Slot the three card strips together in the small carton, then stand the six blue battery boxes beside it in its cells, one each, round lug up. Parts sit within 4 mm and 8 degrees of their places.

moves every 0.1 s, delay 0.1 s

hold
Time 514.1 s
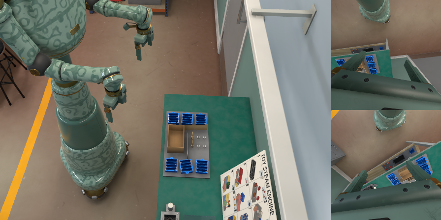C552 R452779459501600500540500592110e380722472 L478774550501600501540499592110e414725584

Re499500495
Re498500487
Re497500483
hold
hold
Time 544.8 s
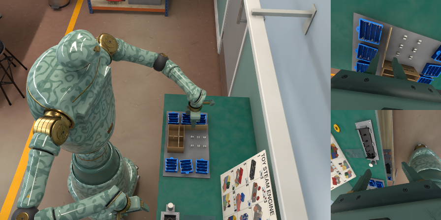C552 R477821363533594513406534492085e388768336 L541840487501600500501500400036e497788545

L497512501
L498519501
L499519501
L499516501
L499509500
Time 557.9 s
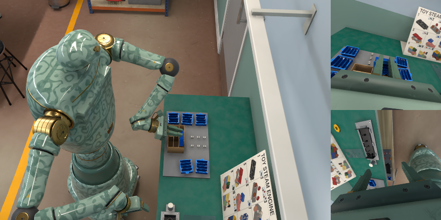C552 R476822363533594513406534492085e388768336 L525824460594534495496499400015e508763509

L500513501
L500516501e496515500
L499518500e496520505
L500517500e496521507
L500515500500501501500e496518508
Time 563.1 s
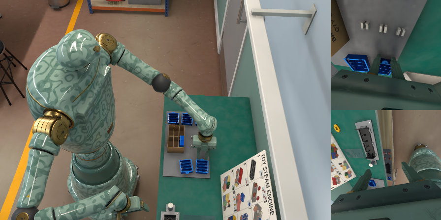C552 R477821363533594513406534492085e388768336 L551855441497594466599499490028e499783504

hold
L500499501500500500484
hold
hold
L500500500500500500494
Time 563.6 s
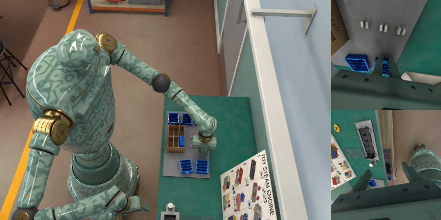C552 R477822363533594513406534492085e388768336 L551854442497594467599499490016e499783505

hold
hold
L500494500
L500486500
L500471500
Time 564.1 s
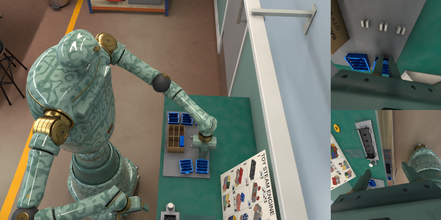C552 R477822363533594513406534492085e388768336 L551852441497594467599499490015e499783506

L499458501501501500500e513487520
L495450505505504500500e514479518
L490448510510510499500
L484446519518519496500
L478450528526526493500
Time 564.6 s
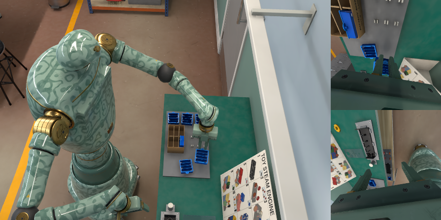C552 R477822363533594513406534492085e388768336 L547826446497598482597498475015e506772515

L476457532531531488500
L477467533532533484500
L479479534530534479500
L480490532527534476500
L480495530524534473500
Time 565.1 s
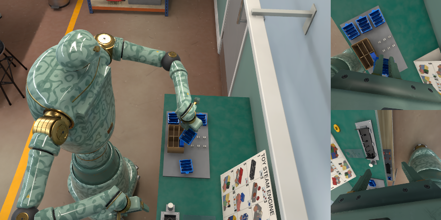C552 R476822363533594513406534492085e388768336 L535811463535590527564498423015e510760520

L481495527520533470500
L480495524515533468500e502486511
L480497522511532467500e502489510
L482505518507529470500
L484515513503523476500e496525511
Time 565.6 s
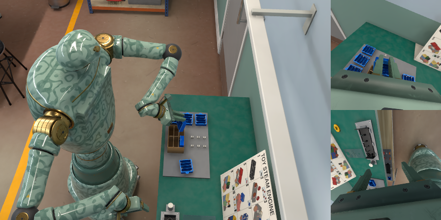C552 R476822363533594513406534492085e388768336 L525810475589546508509500400015e511757527

L489523507501514486500e495528506
L494526503500507494500e496521499
L498520501500502498500e498511495
L499511500
L499505501
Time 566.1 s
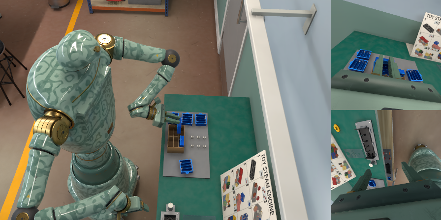C552 R477821363533594513406534492085e388768336 L522821476594533496495500400015e509766527

hold
hold
hold
L505500500
L509501500
L509501500
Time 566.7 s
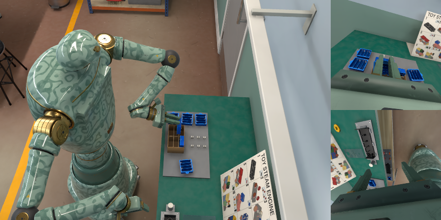C552 R476821363533594513406534492085e388768336 L523821477594533496496500400015e509764527

L507501501e500498503
L504502500e499504506
L501503500e498507505
L499504501e498508504
L499507500e498510504
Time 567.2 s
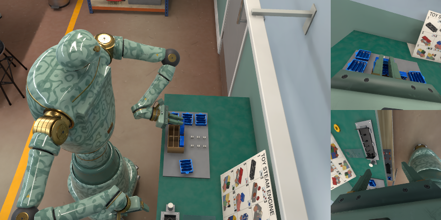C552 R477821363533594513406534492085e388768336 L526823477594533496496500400015e509766529

L500511500e496514504
L500513500e495516505
L499516500e494517505
L499518500e494518505
L500517501e494515504
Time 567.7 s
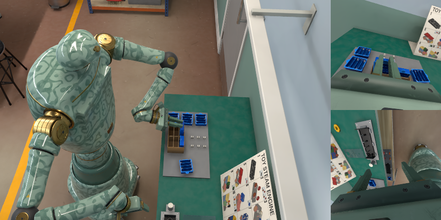C552 R476821363533594513406534492085e388768336 L526830477594533496496500400015e506775531

L500515501500501501500e496510502
L499510500e497506501
L499506500e498506501
L500503500e499503501
hold
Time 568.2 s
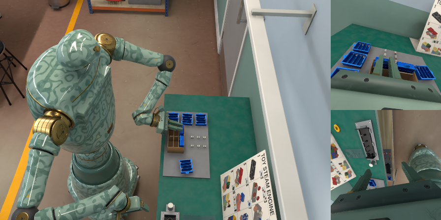C552 R476822363533594513406534492085e388768336 L526836477594534495495500400015e505779532

hold
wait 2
L499499501
hold
L500500501500499500511
hold
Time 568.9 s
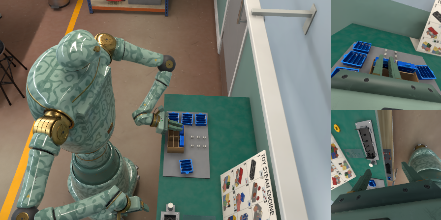C552 R476821363533594513406534492085e388768336 L526836477594534495495500400015e504779532

L500500500500500500500
hold
L499498500
L497494500
L495488501
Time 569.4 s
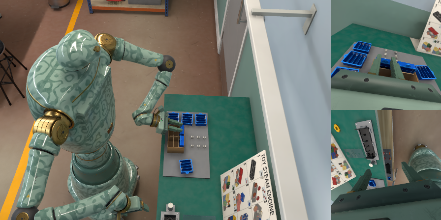C552 R477822363533594513406534492085e388768336 L526835477594534496495500400026e504779533

L492479502500500501500
L489473503500498502500
L490479509500493507500
L494490517500487513540e494507517
L496500527498478522540e492508520
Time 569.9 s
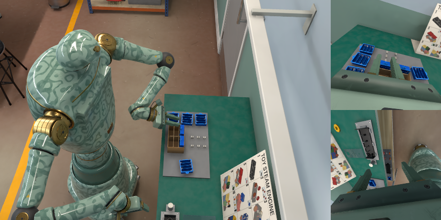C552 R476821363533594513406534492085e388768336 L521826481589544505506500400041e503780540

L496505534495472529540e497496520
L495506537491469531519e503481523
L493505536487467531500e501478530
L492505534483467530500
L492504531480467528500
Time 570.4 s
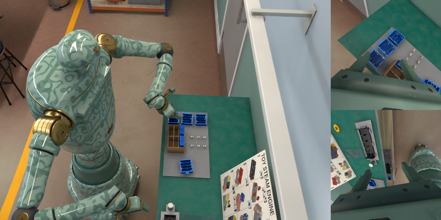C552 R477822363533594513406534492085e388768336 L518829500540587528559499419085e501774556

L493503529476468525500e474495551
L495502528473468521500
L497506526471468518500
L499510523470468514500
L501517520470470510500
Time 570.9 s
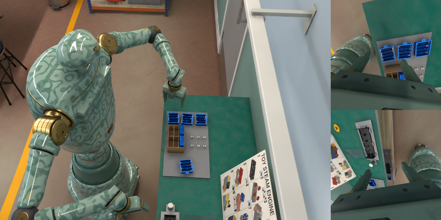C552 R477821363533593513406534492085e388768336 L515832514497599488595499468085e482770583

L502524518472472506500
L503527512479480502500
L502526506487488500500
L501520502
L499512500499498500500
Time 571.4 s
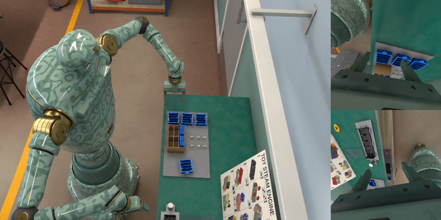C552 R476821363533594513406534492085e388768336 L517844520501590456600499499085e470767592

hold
L499501499500500500500
hold
hold
L498502499500500500460
L498506497500501500460
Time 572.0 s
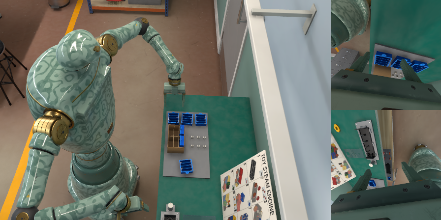C552 R477821363533594513406534492085e388768336 L517846519501590456600499500085e471768592

L497513494500501500460
L498518492501501500476
L499518492
L499514493
L499508495
